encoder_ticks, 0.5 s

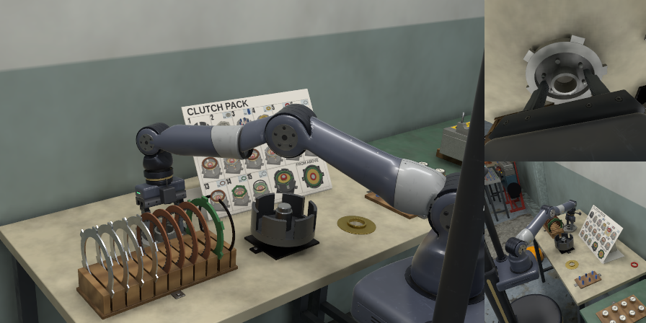R joints -33 80 19 6 91 31, 588 370 25, -20 -1 -98, 3 -100 0, 72. Torso joints 494. Base. Camera -586 985 749, 76 -53 -38, -56 -83 5
1673,2953,2263,2114,3086,2398,72,494,0,0,2048

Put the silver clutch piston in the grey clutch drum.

1672,2954,2261,2113,3088,2398,22,494,0,0,2048
